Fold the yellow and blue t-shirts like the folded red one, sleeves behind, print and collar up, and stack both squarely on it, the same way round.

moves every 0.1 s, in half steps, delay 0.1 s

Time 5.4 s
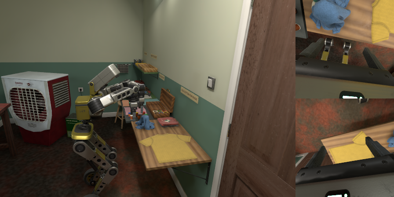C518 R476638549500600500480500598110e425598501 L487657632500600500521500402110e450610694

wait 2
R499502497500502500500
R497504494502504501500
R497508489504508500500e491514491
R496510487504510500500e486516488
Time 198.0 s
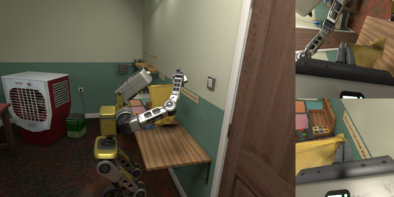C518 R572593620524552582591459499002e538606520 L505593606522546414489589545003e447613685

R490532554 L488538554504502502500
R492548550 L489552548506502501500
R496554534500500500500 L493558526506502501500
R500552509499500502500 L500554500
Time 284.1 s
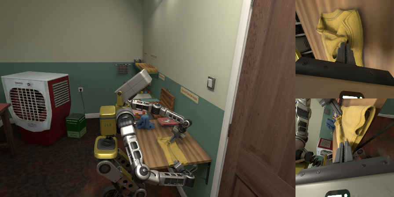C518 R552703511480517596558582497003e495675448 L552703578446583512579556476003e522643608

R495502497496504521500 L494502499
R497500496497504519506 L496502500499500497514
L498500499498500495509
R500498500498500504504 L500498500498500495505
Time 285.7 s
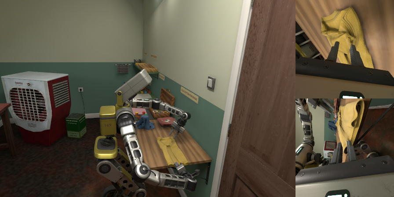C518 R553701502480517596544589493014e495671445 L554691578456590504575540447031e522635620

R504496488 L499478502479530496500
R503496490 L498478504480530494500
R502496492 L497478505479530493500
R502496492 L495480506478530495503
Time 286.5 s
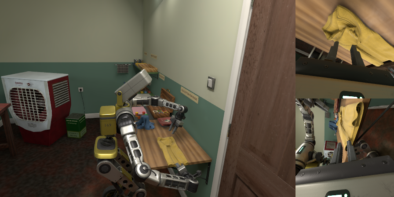C518 R554700498480517596545589493014e496670445 L552682580462592494544512411034e520633632

R500498500 L494492503490516497500
R500498500 L495494502492512498500
hold
hold
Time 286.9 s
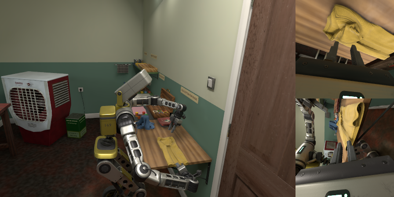C518 R554699498480517596545589493014e496670445 L551680581463593492536506407034e519633635

hold
R502492501496500498500 L499500502501500498500
R504482502492500498503 L498500504499500497500
R506468505486500497500 L496500503498502495500
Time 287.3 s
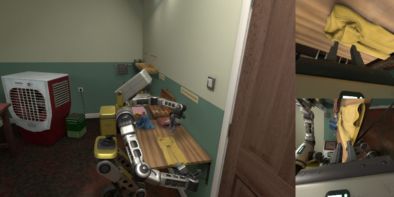C518 R554698498480519596545589492014e496669444 L551681581464593492536506407034e519633635

R508460511479500496500 L495502504499502493500
R511454517474500493500 L494502508501502489500e493488521
R513454523470500493504 L492502507501502489500
R513464527469502495500 L490504506501502489500
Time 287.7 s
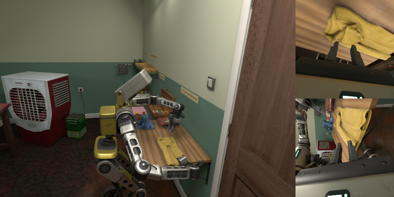C518 R556689501481536591548585477021e496662440 L549681582470595493535504406034e518632639

R514476534468504497500 L490504506499502488500
R514482543468504497500 L489504508499502488500
R514486555470506498504 L487506507501504489500
R513488565469508500500 L487506507501504489500
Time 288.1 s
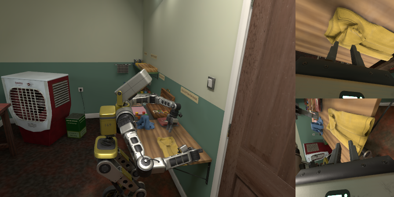C518 R559684510484557581550575457025e499656440 L547682584478597493533501406034e516631644

R512490574469508500503 L486506506499502488500
R510492582469506500500 L485508508500502487500
R510494586468506501500 L486510506502502488500
R508496585469508500500 L486508506501502489500
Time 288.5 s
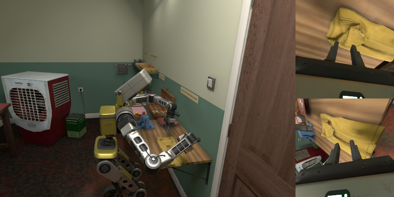C518 R561682526487574566547563438028e510658447 L544684585487599494531498405034e513631649

R504498583470508500504 L485508508501502489500
R501500581470508500500 L483508507499504488500
R501502577469508500500 L482510504499504488500
R499504576469510500500 L482510504501502489500
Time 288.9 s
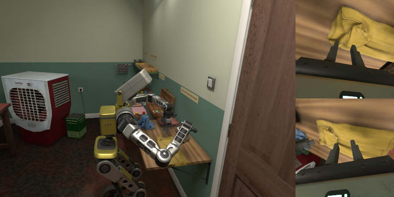C518 R562682544490588547543547423032e525659462 L541685586495600494529496404034e511631653

R497508575470512502500 L481510506501502489500
R495512574471514503500 L478512507500504491500
R495514576472514501500 L475514505501506494500
R495518576470512500500 L471518503501506494500
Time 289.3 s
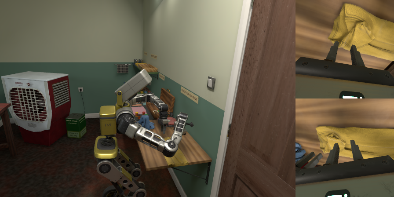C518 R561684562493597525534526409032e538655486 L535688587503600495525495403034e508632657

R493520575470512500500 L470522505502504492500
R491522574470512500500e517464601 L472524506502504492500
R488524571472512501500e511456600 L478524504501506494500
R487526568475512501500e500464597 L485528503502504496500
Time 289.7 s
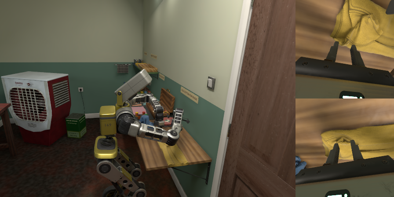C518 R560689576493600505526507404032e541651504 L530693588508600496522494403034e506634659

R487530565479510501500e489480596 L489530503501502498500
R490538558 L493528501
R490544549496502498500 L497524501
R493540535 L500520500
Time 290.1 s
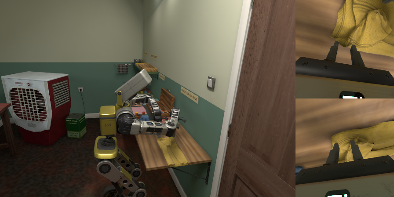C518 R557697591493599493520495402032e539647526 L528699589509599496521495402034e505638660

R494528524 L500514500
R498516512 L500506500
hold
R500500500
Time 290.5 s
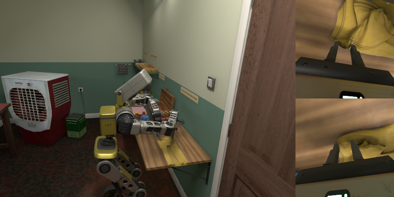C518 R556701594493600493520495402032e537648529 L528701589509599496521495402034e505639660

hold
hold
hold
R500510500 L500508500
R498528499 L500524500
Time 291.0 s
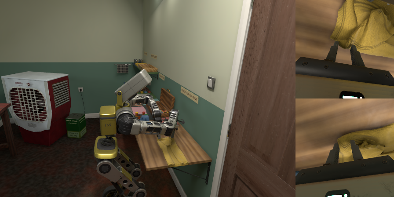C518 R556701594493600493520495402032e537648529 L528701589509599496521495402034e505639660

R498536499 L500530500
R500526500 L500520500500500500497
R500516500 L501510498
R498514499
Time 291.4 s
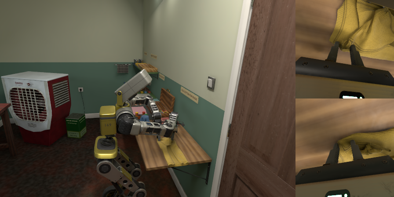C518 R556707594493600493520495402032e536651529 L528706589510599496521495402031e505641660

R499518497 L500504500
R499522497
L502504501
R499520497 L502506501
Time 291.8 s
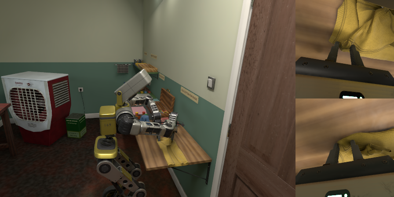C518 R556707594494600493520495402032e536651529 L528706589510599496521494402031e505642660

R499518497 L502506501
R499516497
R499516497501500503490 L500506500500500500493
R500516496501500503490 L501506498
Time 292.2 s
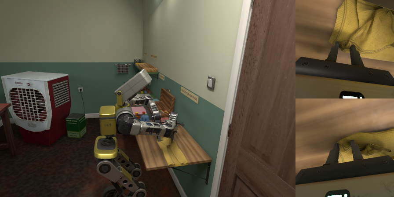C518 R556707594494600493520495402030e536651529 L528707589510599496521494402031e505642660

R498516495501500503497 L502506496502500501490
R499516493 L503506495
R499516493501500503490 L503506495499500502490
R499516493 L502506496499500502490
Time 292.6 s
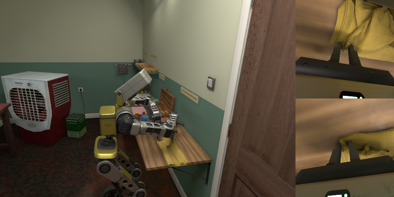C518 R556707593493600493520495402013e537651528 L529707588510599497521495402022e505642659

R500518496501500503497 L502506496
R499518493 L502506496502500501497
R499518493499500502496 L503508495500500500494
R500518491 L503508495
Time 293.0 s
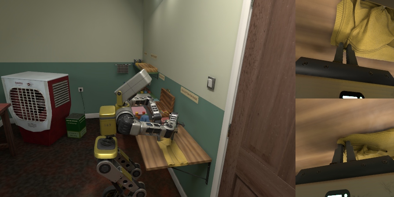C518 R556707592493600494520495402006e537651527 L529707587510599497521495402005e506642658

R500518491 L500508496
R501518489499500502500 L501508494
hold
hold
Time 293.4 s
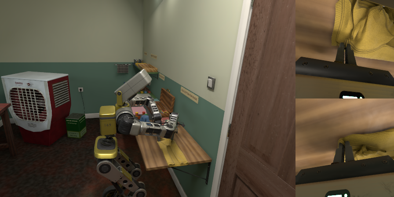C518 R556707592493600494521496402005e538651526 L529707586510599497521494402005e507642657

hold
L501508498
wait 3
R501512494 L499502502
R499504497 L500494504
R498490504 L498482508
R498476508497500501500 L496470512501500503500
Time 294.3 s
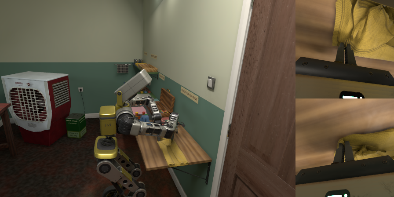C518 R556707591493600494521496402005e538651526 L529706586510599496520494402005e506642658

R498460512497500501495 L495458513
R498452512 L495452513
R497450510499502502500 L497452510502500501500
R498450508502502501500 L498452508504500502500
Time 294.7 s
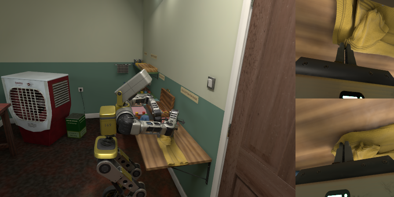C518 R556698594492599493521494402002e538646530 L528697589509600497521495402005e505636660

R499450506504500502500 L499450506504500500500
R500450504504500502500 L498450504504500500500
R498450504504500502500 L498450504504500502500
R498450504506500501500 L499450502504500502500
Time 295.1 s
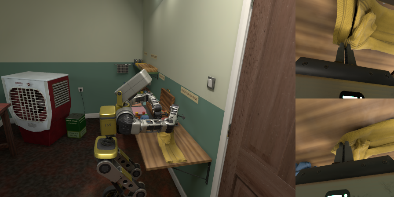C518 R556687595491599495520497402002e538640530 L527686590508600500520498402005e505630660

R500448500506500501500e507464486 L499450502506500501500
R500448500508500502500e508462488 L500450500506500501500
R501450498508500502500 L501450498506500501500
R502452496510500503500 L502452496508500502500
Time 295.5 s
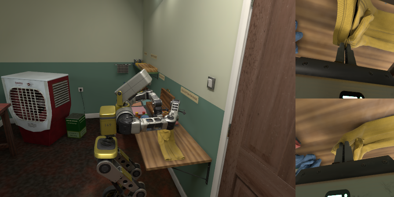C518 R555677595490600499520501402002e540635528 L527676590508600503521501402005e506625659

R501456494508500502500e507476481 L501456494
R500462496508500502500e505470482 L501464494504500502500e505484494
R500474496e503478486 L502474496504500502500e505480487
R502482496504500502500 L502482496504500502500
